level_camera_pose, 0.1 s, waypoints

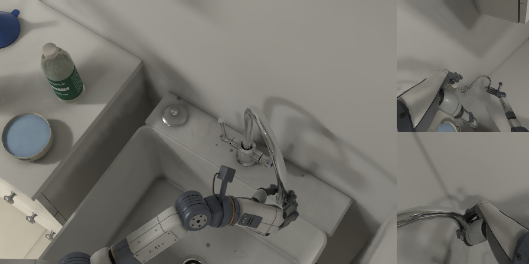R 124 1237 402, 51 58 63, 78 0 -63, 11, tips 16 33 124, 21 56 124, 4 61 125, -13 60 122, -28 59 109. L -528 1088 693, 69 21 -70, -72 7 -69, 96, tips 15 12 123, 21 -106 124, 4 -106 125, -13 -107 122, -28 -104 102. Camera 1777, -4 91 40, 100 5 0
R531809350551558563578500437011t500500500i500500500m500500500r500500500l500500500 L368772423569521430428507431096t500500500i500500500m500500500r500500500l500500500

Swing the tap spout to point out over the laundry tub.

R514809347558563552566501425000t499508498i500498499m500495499r500497499l500498500
